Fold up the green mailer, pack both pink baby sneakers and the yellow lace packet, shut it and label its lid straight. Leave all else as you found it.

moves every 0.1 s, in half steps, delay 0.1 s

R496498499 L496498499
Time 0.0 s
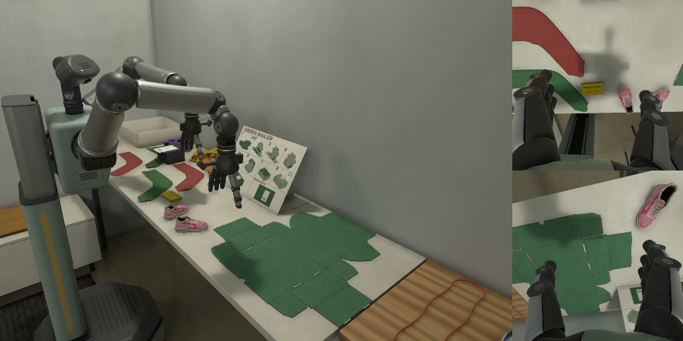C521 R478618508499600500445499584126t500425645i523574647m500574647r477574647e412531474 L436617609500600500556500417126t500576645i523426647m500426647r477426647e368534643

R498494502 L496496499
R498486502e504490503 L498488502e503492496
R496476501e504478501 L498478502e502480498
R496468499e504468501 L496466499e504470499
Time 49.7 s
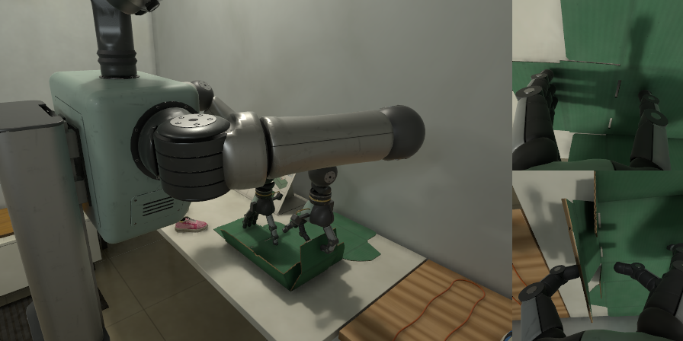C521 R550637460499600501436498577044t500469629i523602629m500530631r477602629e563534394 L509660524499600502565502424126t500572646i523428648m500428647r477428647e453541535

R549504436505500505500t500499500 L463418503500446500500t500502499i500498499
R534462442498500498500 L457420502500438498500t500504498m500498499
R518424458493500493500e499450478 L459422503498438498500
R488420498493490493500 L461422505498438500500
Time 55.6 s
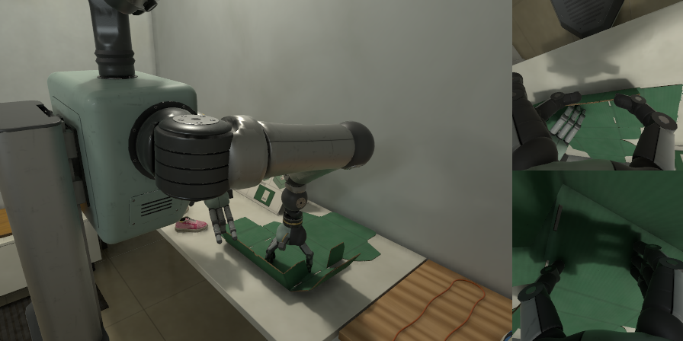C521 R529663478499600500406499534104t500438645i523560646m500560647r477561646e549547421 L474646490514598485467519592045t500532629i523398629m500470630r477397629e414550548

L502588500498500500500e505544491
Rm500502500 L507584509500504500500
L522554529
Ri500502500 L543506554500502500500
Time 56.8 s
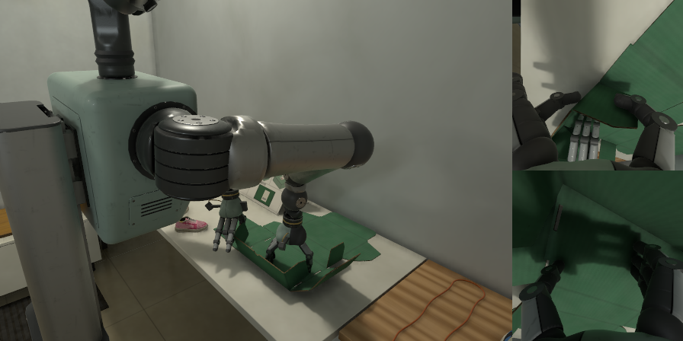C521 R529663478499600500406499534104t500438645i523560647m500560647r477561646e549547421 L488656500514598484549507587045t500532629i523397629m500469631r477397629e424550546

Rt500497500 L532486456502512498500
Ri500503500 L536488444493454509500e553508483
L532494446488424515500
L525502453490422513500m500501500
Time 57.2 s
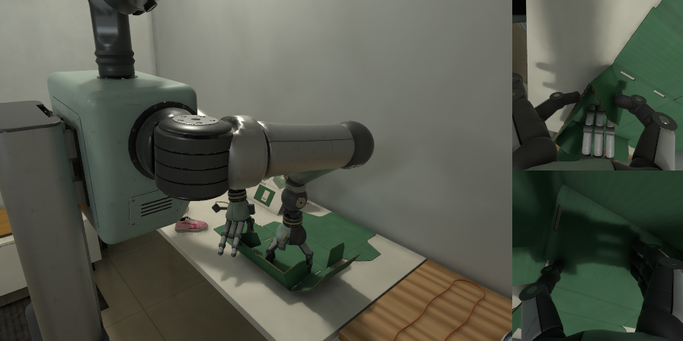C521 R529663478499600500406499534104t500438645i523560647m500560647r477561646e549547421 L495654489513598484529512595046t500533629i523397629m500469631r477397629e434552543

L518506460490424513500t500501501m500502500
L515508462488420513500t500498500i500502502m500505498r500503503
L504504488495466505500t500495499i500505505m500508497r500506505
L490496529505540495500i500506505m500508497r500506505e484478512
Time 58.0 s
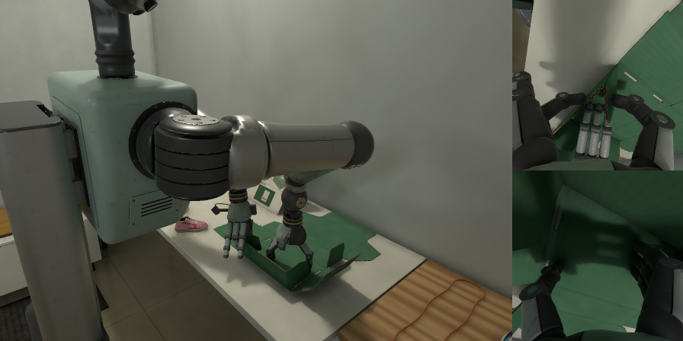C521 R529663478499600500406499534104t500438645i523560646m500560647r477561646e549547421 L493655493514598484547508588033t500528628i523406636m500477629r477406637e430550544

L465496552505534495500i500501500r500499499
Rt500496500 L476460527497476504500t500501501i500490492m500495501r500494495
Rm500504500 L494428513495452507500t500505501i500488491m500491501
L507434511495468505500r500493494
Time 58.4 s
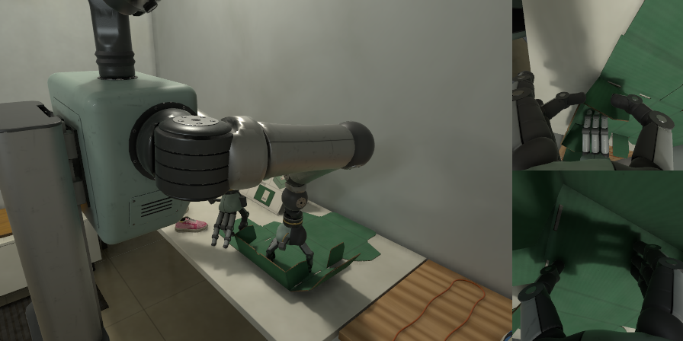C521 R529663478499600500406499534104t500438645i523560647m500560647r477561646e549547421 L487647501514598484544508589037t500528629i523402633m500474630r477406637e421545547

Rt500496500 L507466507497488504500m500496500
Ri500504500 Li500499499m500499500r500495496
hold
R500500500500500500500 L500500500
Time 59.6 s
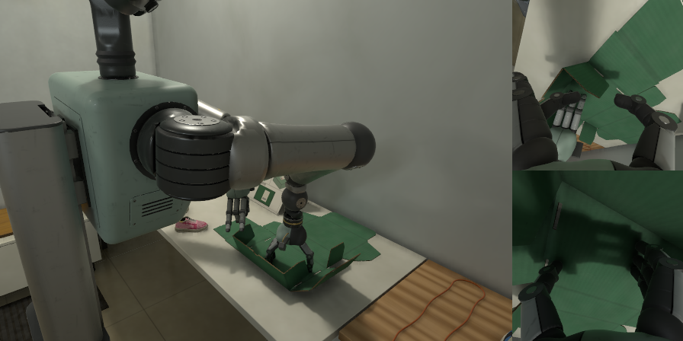C521 R529663478499600501406499534109t500435645i523562646m500562647r477560647e549547421 L497642513517597485506514599045t500532629i523399631m500469630r477398630e421544547

R500526488 L573506605491430507500r500498498e533506492
Rt500512502 L567506598491432507500e540506489
Rt500511501r500495501 L563506589493434505500
Rt500510501i500495501m500495501 L554514578493440505500
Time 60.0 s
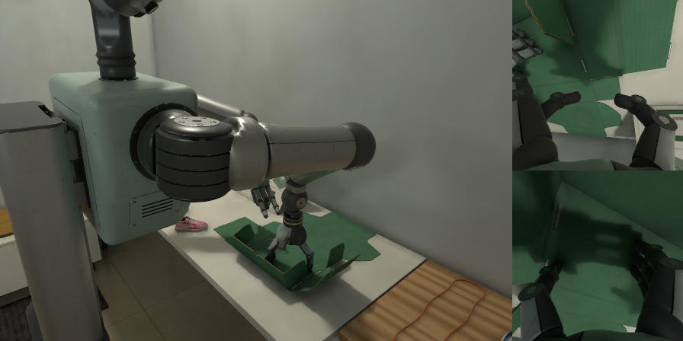C521 R530663478499600501406499534108t500436645i523563646m500562646r477561646e549547421 L512644535519597488455520587045t500532629i523399631m500469630r477399631e430546545

Rt500509501i500496501m500496501r500496501 L544536561495452503500
Rt500508502 L525574526498476502500
Rt500507502r500497501 L508598497502496500500
Ri500497501m500497501 L504596484502504498500
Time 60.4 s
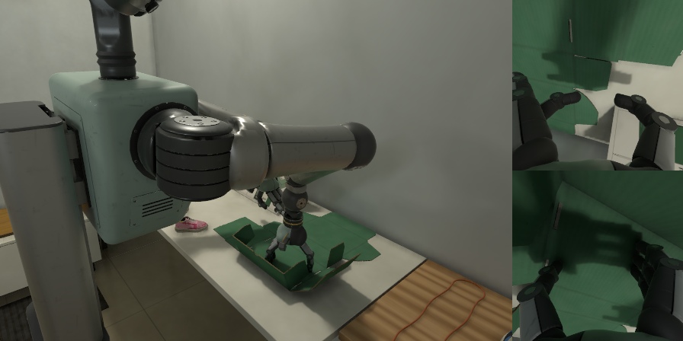C521 R530663478499600501406499534109t500436644i523563646m500562646r477561646e549547420 L518658543519597489437521575045t500532629i523399631m500469630r477399630e438555541

Rt500506502 L502574482502506498500
L501538490
L500512498
R497526490t500507501
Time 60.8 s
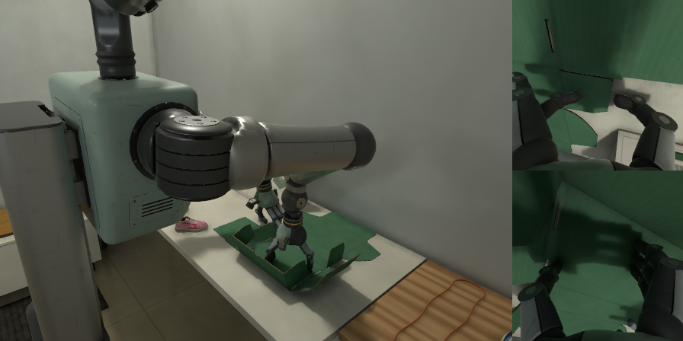C521 R530663478500600501406499534109t500436645i523563646m500562646r477561646e549547421 L518667541520598490439520576044t500532628i523399631m500469630r477399630e440560538

Rt500508501i500496501m500496501
hold
Lt500501502
Rt500507502 L503506494
Ri500497501m500497501 L508502487t500502502
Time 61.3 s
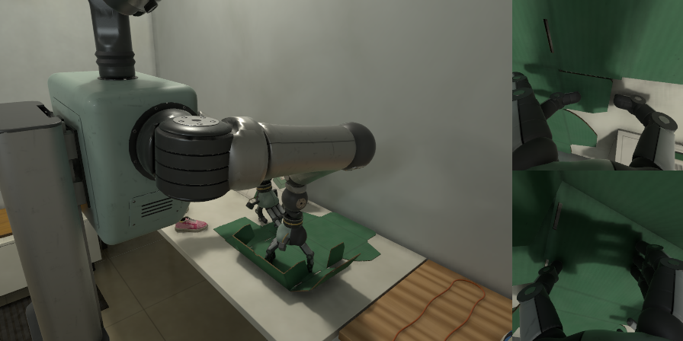C521 R530663478499600502406499534109t500436644i523563646m500562646r477561646e549547420 L518667541519598490439520576044t500531628i523399631m500469630r477399630e441560538

L513500482
Rt500506502 L515498480t500501502e515496494
L512496484
L508492487
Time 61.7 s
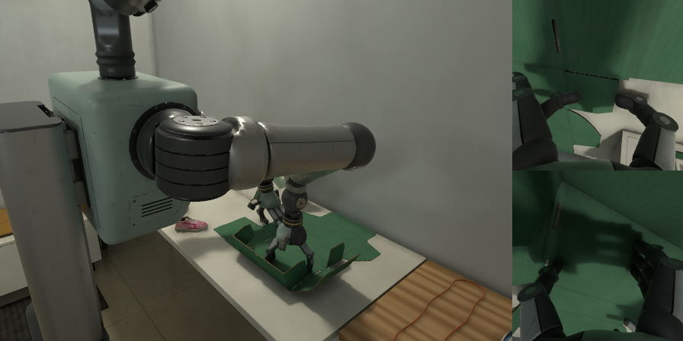C521 R530663478499600501406499535109t500436644i523563646m500562646r477561646e549547421 L520667539519598490438520576048t500535629i523399631m500469630r477399630e442559537

L505486491t500496501
L505478493497502495500t500494500
L505468491495502495500t500493499
L508462487495502495500t500492498
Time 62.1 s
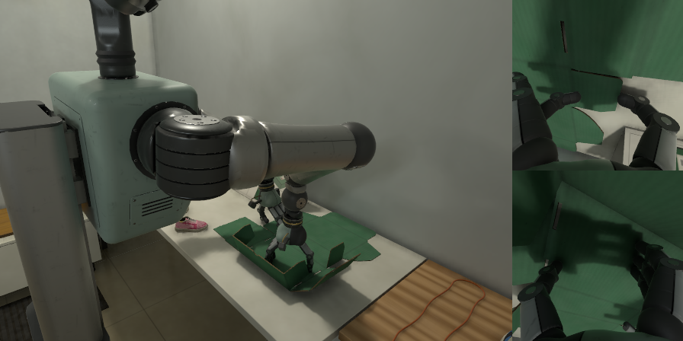C521 R529663478499600501406499535109t500435644i523563646m500562646r477560646e549547420 L520664538521597489439522576050t500537632i523399631m500469630r477399630e440558539

L512458484493500495500t500491497
L520454474493502493500t500491497
L524454469493502493500t500490497
L529464464493502495500t500490497
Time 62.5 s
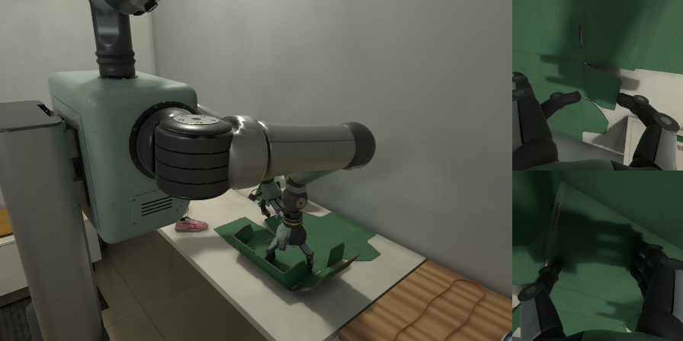C521 R529663478499600501406499535109t500435644i523562646m500562646r477560646e549547420 L522655536524596485440527576048t500535630i523399631m500469630r477399630e438554541

L527478467493502495500t500492497
L515494478
Lt500498501
Lt500500502
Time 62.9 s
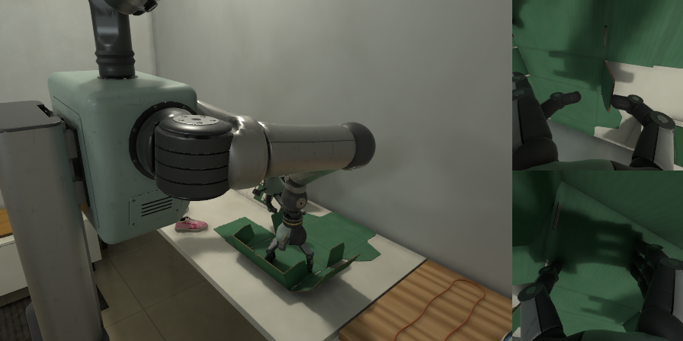C521 R529663478499600501406499535109t500435645i523563646m500562646r477560646e549547421 L526650532526595482441531575039t500527625i523399631m500469630r477399630e439554541

Rt500507501 Lt500502503
L496502501504500503500t500504504
L481500520513498512500t500505504
L469508532516498514500t500505504
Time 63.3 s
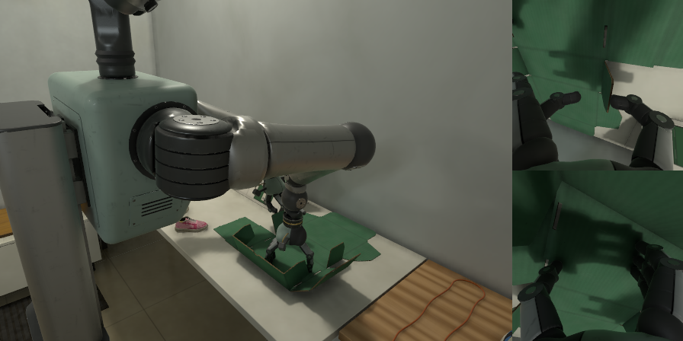C521 R530663478499600501406499535109t500436644i523563646m500562646r477561646e549547420 L525650533525596484441528575041t500528627i523399631m500469630r477398630e439553540

L471526534
L471546532t500502500
L474556531
L483556522t500501499
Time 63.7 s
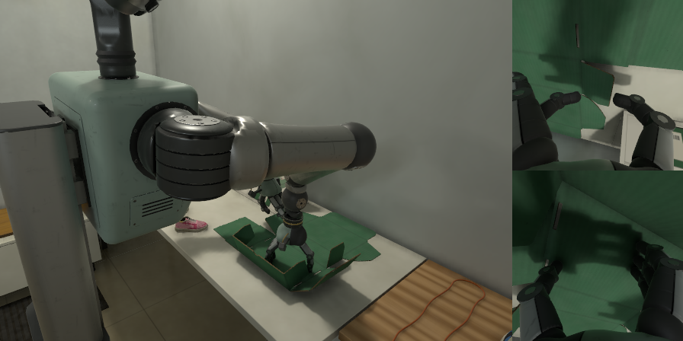C521 R530663478499600501406499535109t500436644i523563646m500562646r477561646e549547420 L518657541520597490439520576044t500531630i523399631m500469630r477398630e438556540

L495554503e516524488
L513540482
L531510464
L539484453
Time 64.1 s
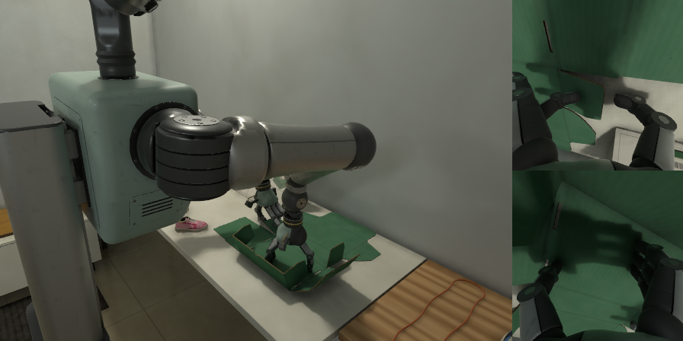C521 R530663478499600501406499535109t500436644i523563646m500562646r477561646e549547420 L519667540520597490439520576045t500532629i523399631m500469630r477398630e441560538

L539464453502500502500
L536448456505500505500
L536442456509500507500
L539452451507498507500
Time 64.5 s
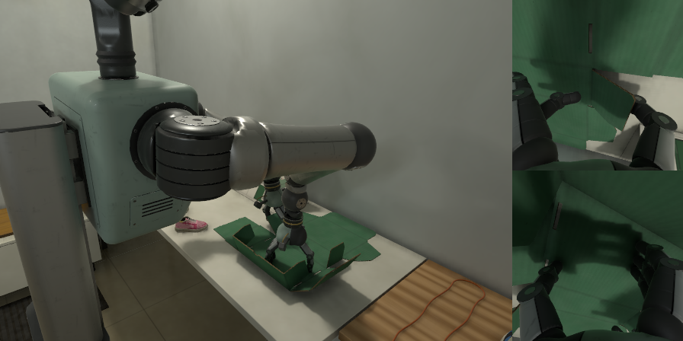C521 R530663478499600501406499535109t500436644i523563646m500562646r477561646e549547420 L527659530518598493438517577045t500532629i523399631m500469630r477398630e448555535

L546474444
L548500442
L546524444
L541544449
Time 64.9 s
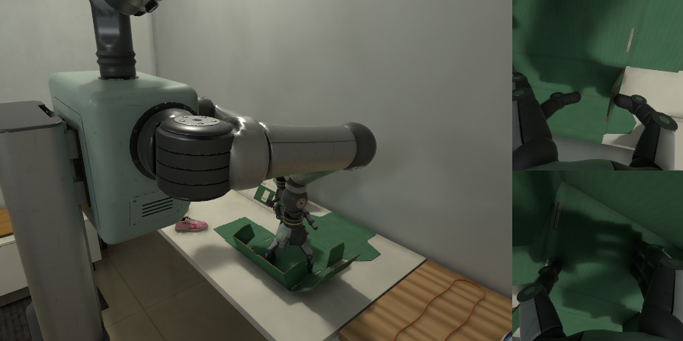C521 R530663478499600501406499535109t500436644i523563646m500562646r477561646e549547420 L537655519516599495437514577046t500533629i523399631m500469630r477398630e459556527

L532560458
L517542480
L486484516t500499500e490486517
L457444553e456458557
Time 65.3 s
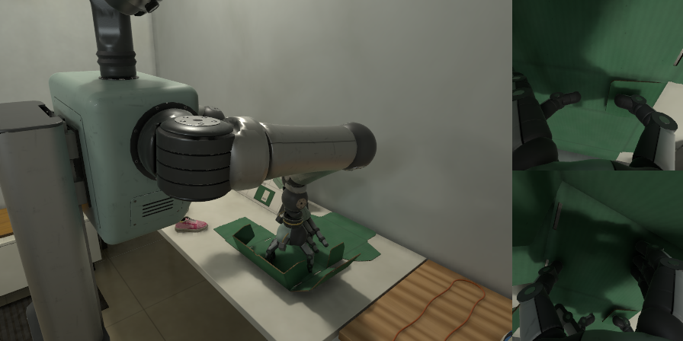C521 R530663478499600501406499535109t500436644i523563646m500563646r477561646e549547421 L542664512515599495438514577045t500532629i523399631m500469630r477398630e463559523

L437452574
Rt500507502m500496501 L437458576
L454432556
L459422535
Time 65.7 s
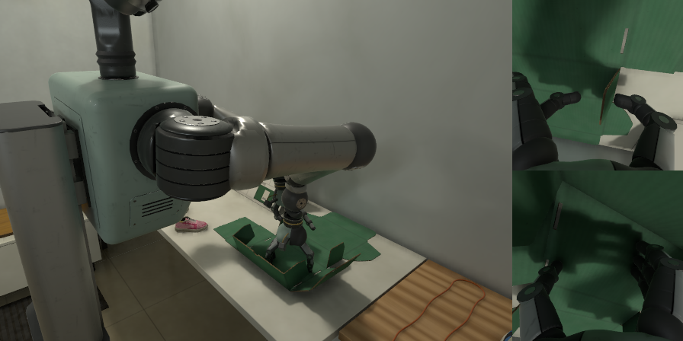C521 R530663478499600501406499535109t500436644i523563646m500562646r477561646e549547420 L530652527516599495437514577045t500532629i523399631m500469630r477398630e449551536

L430454523496502501500
L400490521494502503500
L392508522494500503500e404494535
L390510523492500501500
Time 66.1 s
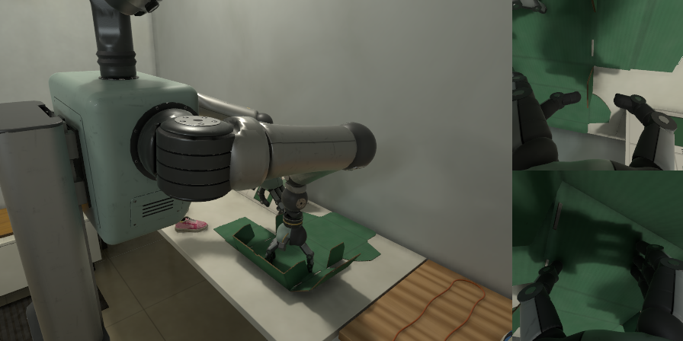C521 R530663478499600501406499535109t500436644i523563646m500562646r477561646e549547420 L513644532515599492438516577045t500532629i523399631m500469630r477398630e430547545

L394506524492500501500
L392504524494500503500
L392502522494500503500
L409510518494500503500
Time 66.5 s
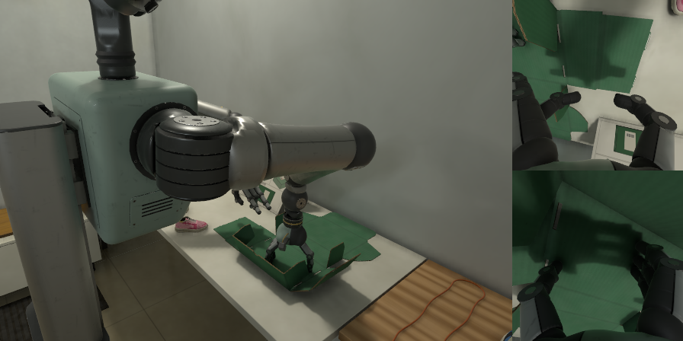C521 R530663478499600501406499535109t500436644i523563646m500562646r477561646e549547420 L489645538514598487438519576045t500532629i523399631m500469630r477398630e407547549

Rt500507502m500497501 L442530512
L473550506498500502500
L500564500e519524496
Rt500506501 L511572495e531526496
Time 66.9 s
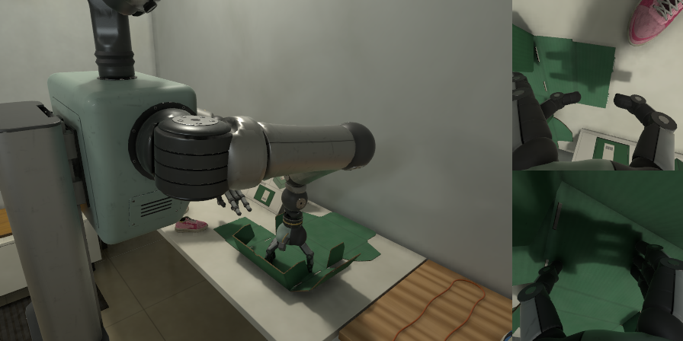C521 R530663478499600501406499535109t500436644i523563646m500562646r477561646e549547420 L477653540513598484437521575045t500532629i523399631m500469630r477398630e403550548

L508570497
L504560499
L502536498
L500514498
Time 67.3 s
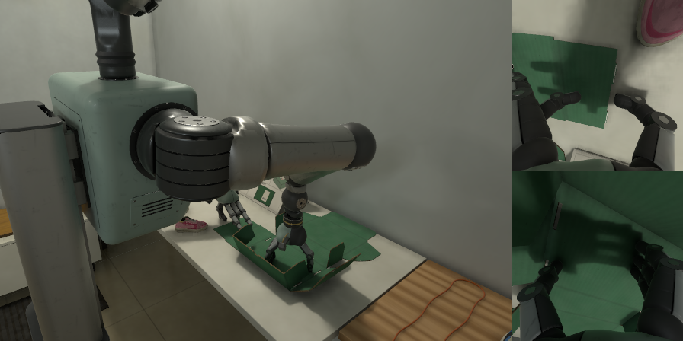C521 R530663478499600501406499535109t500436644i523563646m500562646r477561646e549547420 L479667540513598484437521575044t500531628i523399631m500469630r477398630e408556547

Lt500501501
hold
hold
L508504489t500502502
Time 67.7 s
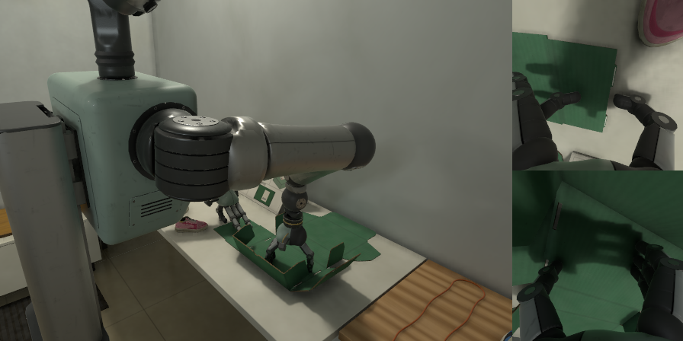C521 R530663478499600501406499535109t500436644i523563646m500562646r477561646e549547420 L479667540513598485437520575044t500531628i523399631m500469630r477398630e408556547

L513502482
Rr500498501 L513502478t500502502
L511500479
L508496485t500500502
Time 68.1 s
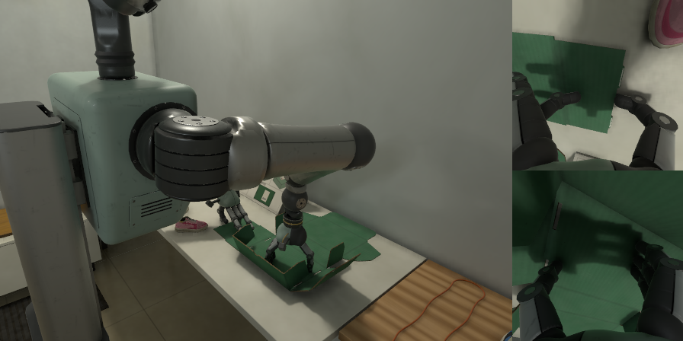C521 R530663478499600501406499535109t500436644i523563646m500562646r477561646e549547420 L480667538513598485437519575047t500534629i523399631m500469630r477398630e409556547

L504490488
L501480490496500497500t500496500
L503472492495500495500t500494499
L507466491495500495500t500493498
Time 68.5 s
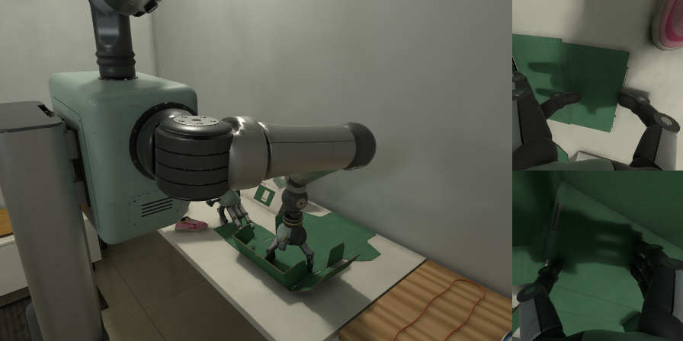C521 R530663478499600501406499535109t500436644i523563646m500562646r477561646e550547420 L480664537514598484437521575050t500538631i523399631m500469630r477398630e407555547

L512464487495502495500t500492498
L517458480493502495500t500491498
L522452475493500493500t500490497
L526458469493500493500t500489497
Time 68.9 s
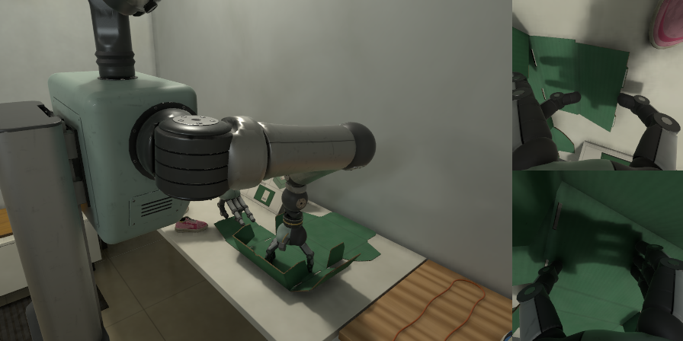C521 R530663478499600501406499535109t500435644i523563646m500562646r477561646e550547420 L482656535517597480438526574050t500537631i523399631m500469630r477398630e404552548

L527470465t500489497
L522484473t500489497
L514498484496502497500
hold
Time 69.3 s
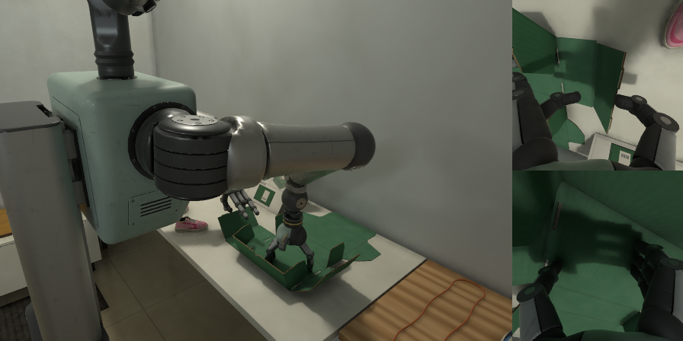C521 R530663478499600502406499535109t500435644i523563646m500562646r477561646e549547420 L485650531519596478439529574042t500529626i523399631m500469630r477398630e405551548

Lt500497503
L505504495t500499504
Lt500502505
Lt500504506
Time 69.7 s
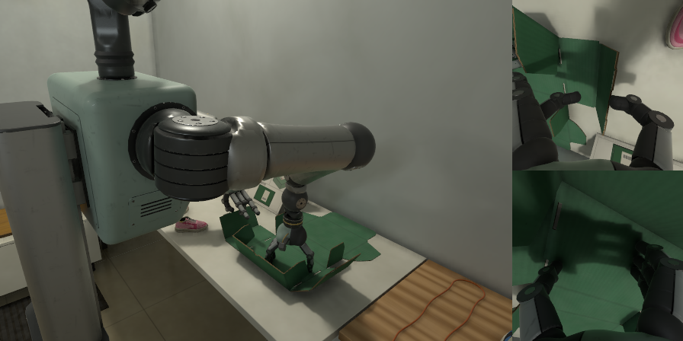C521 R530663478499600502406499535109t500435644i523563646m500562646r477561646e549547420 L485650531519596477439530574038t500525625i523399631m500469630r477398630e405551548

Lt500505506
L500504500t500506507
L483502520t500506506e482494500
L471508534e478490501
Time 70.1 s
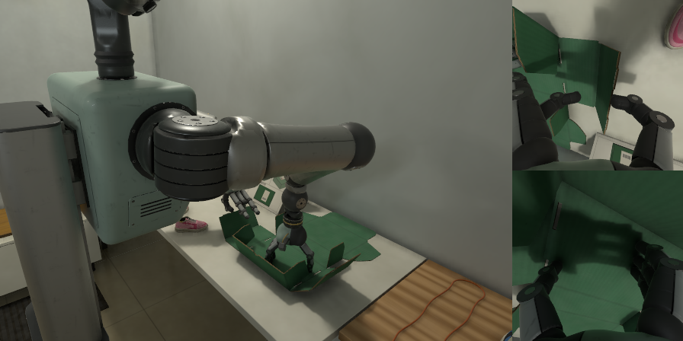C521 R530663478499600502406499535109t500435644i523563646m500562646r477561646e549547420 L484650532519595477439530574042t500529629i523399631m500469630r477398630e403550548

L471524536498500498500t500502500
L474538531t500501498
L476554525
L488556516
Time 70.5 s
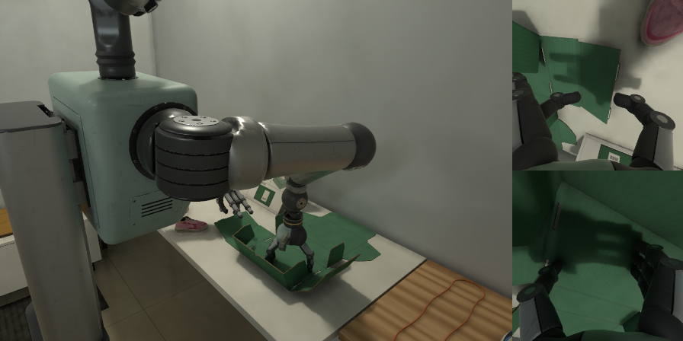C521 R530663478499600501406499535109t500436644i523563646m500562646r477561646e549547420 L478657540520595476440531574045t500532630i523399631m500469630r477398630e400552548

L500554502
L512540484
L527512465
L537490453
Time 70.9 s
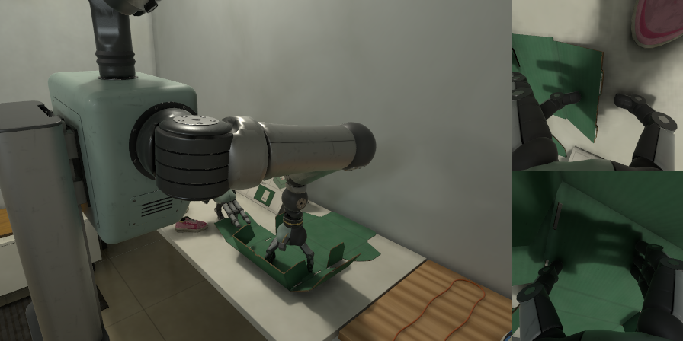C521 R530663478499600502406499535109t500436644i523563646m500562646r477561646e549547420 L478666540520595477439530574046t500533629i523399631m500469630r477398630e404556547

L534472460498500500500
L526450471500500502500
L519432476502500502500
L520428474502498502500e507470505
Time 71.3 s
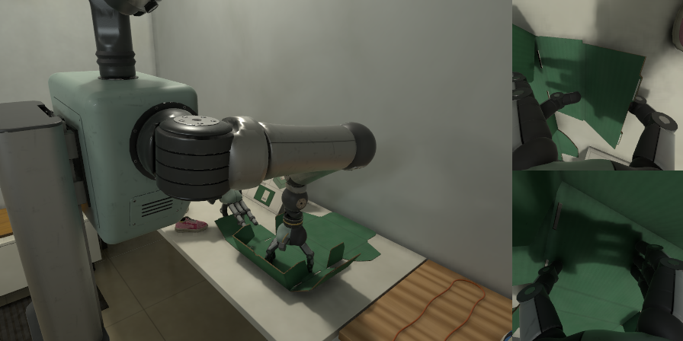C521 R530663478499600501406499535109t500436644i523563646m500562646r477561646e549547420 L485659532519595477439530574046t500533629i523399631m500469630r477398630e406553548

L530436470504488503500e520472505
L541448465505480505500
L543452464505476507500t500499499
L545454464507474507500
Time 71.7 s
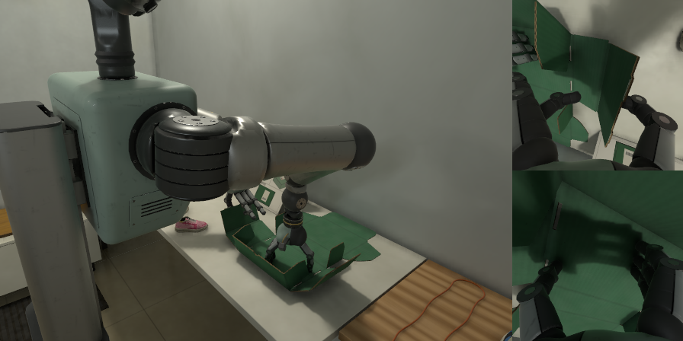C521 R530663478499600501406499535109t500436644i523563646m500562646r477561646e549547420 L492645525519597482431526568046t500533629i523399631m500469630r477398630e412549548

L550464458507472511500t500498499
L555474455508470513500
L557480453508470513500
L557486451508466515500e603488470
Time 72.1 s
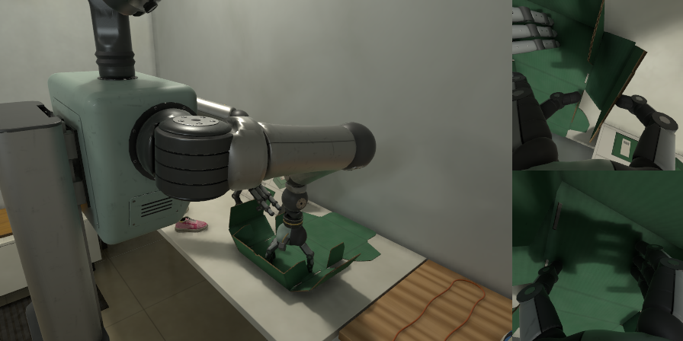C521 R530663478499600501406499535109t500436644i523563646m500562646r477561646e549547420 L502638517514599492416516552046t500533629i523399631m500469630r477398630e429547545

L555494453508464517500e615470459
L555504453508464517500e616462449
L550512456506470517500e607466442
L523510481504488515500e568462457
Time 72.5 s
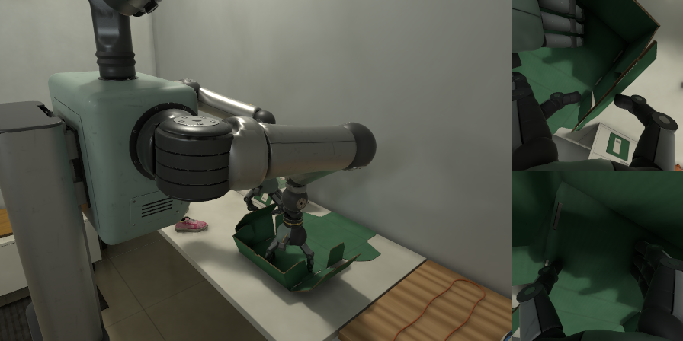C521 R530663478499600502406499535109t500436644i523563646m500562646r477561646e549547420 L514637507503600500404503529045t500532628i523399631m500469630r477398630e453540535

L463496533501524504500e485446510
Rt500507502r500497501 L415492573499550496500t500499501e412454555
Rt500507502m500496501r500496501 L402504580495552491500e382492563
Ri500495502 L416510569493544491500
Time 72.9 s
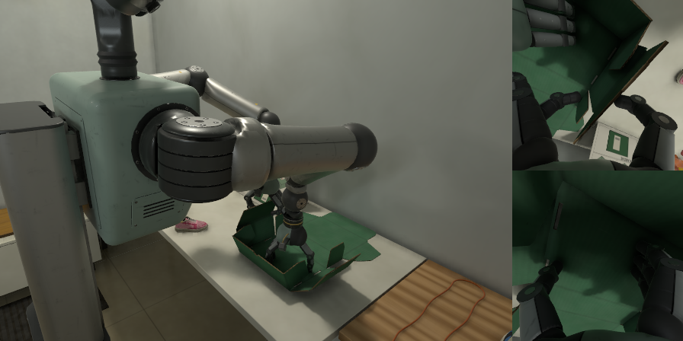C521 R530663478500600501406499535109t500436644i523564646m500563646r477561646e549547420 L505637515501600500412500547044t500531629i523399631m500469630r477398630e440532542

Rt500508502m500496501 L436498556497540495500t500501500
Rt500508502 L455470546502540500500
L469442534505538505500
L500440528505530505500
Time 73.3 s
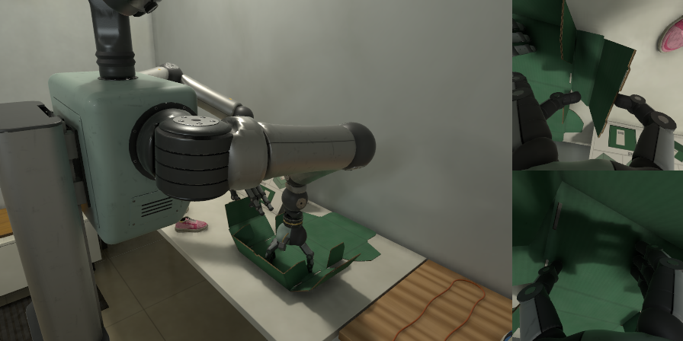C521 R530663478499600501406499535109t500436644i523563646m500562646r477561646e549547420 L491634527503600498431503572045t500532629i523399631m500469630r477398630e426528546

L555478524501512496500
L600514522497502490500e561512484
L614530522496498485500e569524479
L615534516496496485500e568530477
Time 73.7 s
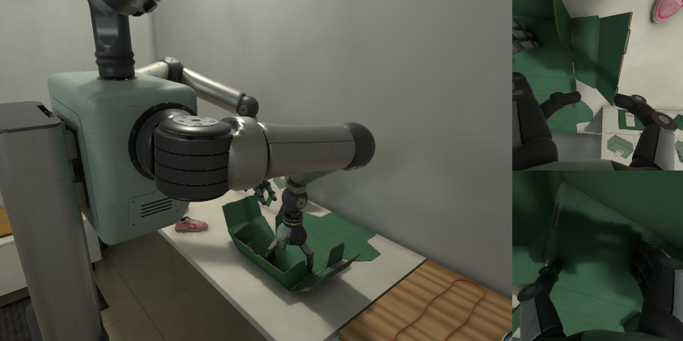C521 R530663478499600501406499535109t500436644i523563646m500562646r477561646e549547421 L505631533507600498438506578045t500532629i523399631m500469630r477398630e436529543

L600542504496498487500e571540469
L588550492497500492500
Ri500496501 L573552486499500494500
Rt500508502 L553544483
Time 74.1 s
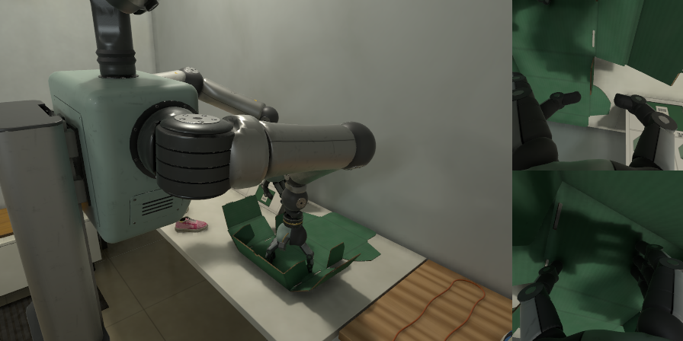C521 R530663478499600501406499535108t500436644i523563646m500562646r477561646e549547421 L526640533514599495438513577045t500532629i523399631m500469630r477398630e451538536

L525522491
L506506497
hold
hold
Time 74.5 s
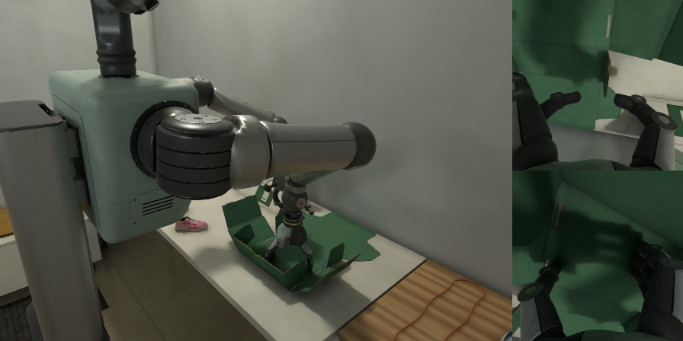C521 R530663478499600501406499535108t500436644i523563646m500562646r477561646e549547421 L532645532515599495438514577045t500532629i523399631m500469630r477398630e454540534

hold
hold
L502500500
hold
L502500498
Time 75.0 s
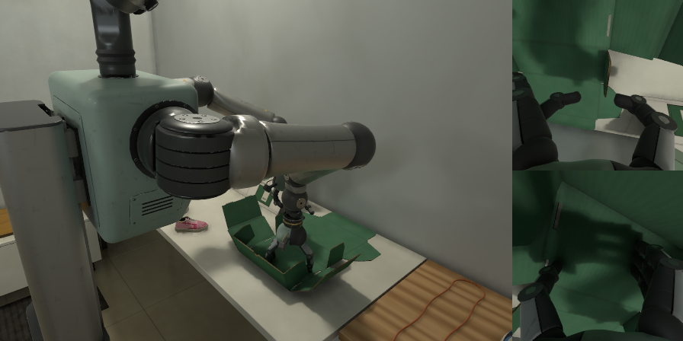C521 R530663478499600501406499535108t500436644i523563646m500562646r477561646e549547421 L532645532516599495438514577045t500532629i523399631m500469630r477398630e454540534

hold
hold
L502518502t500497500m500501500r500499499
L502538502t500494500m500504500
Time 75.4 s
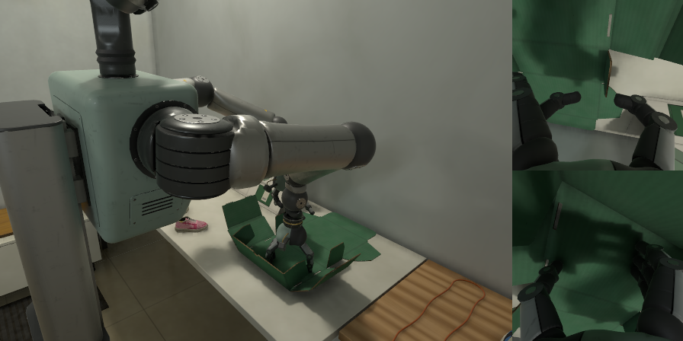C521 R530663478499600501406499535108t500436644i523563646m500562646r477561646e549547421 L532646532516599495438514577045t500532629i523399631m500469630r477398630e455541533

L502542502t500493500m500505500
L504536503m500505500
L504536501t500496500m500505500
L502534502m500505500
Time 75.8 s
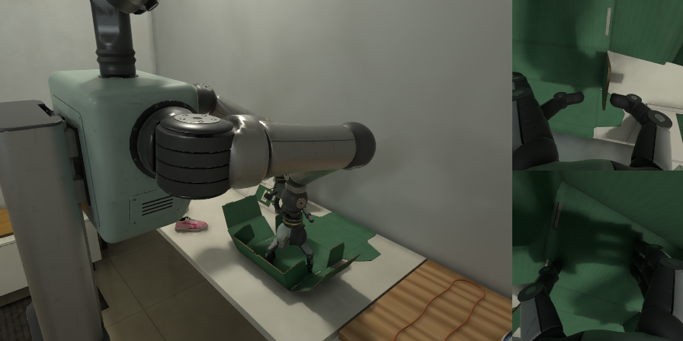C521 R530663478499600501406499535108t500436644i523563646m500562646r477561646e549547421 L533655533515599495438514577033t500526629i523399631m500475630r477399630e457547531

L500516500t500498500m500505500
L500496498t500498499m500505500
Lt500497499m500505500
Lt500497499m500505500
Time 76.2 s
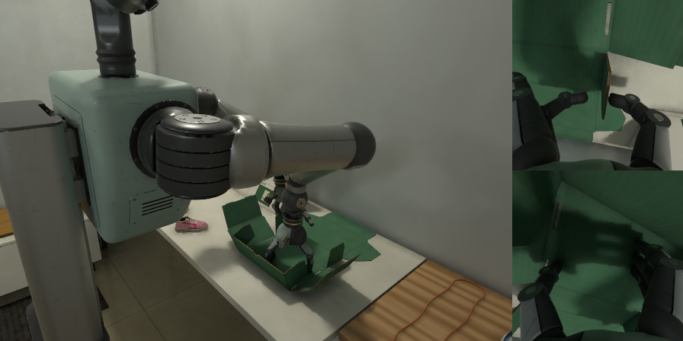C521 R530663478499600501406499535108t500436644i523563646m500562646r477561646e549547421 L533656533516599495438514577025t500524629i523399631m500481630r477399630e457548531

Lt500496500m500505500
Lm500505500
Lt500496500m500505500
Lt500496500m500505500
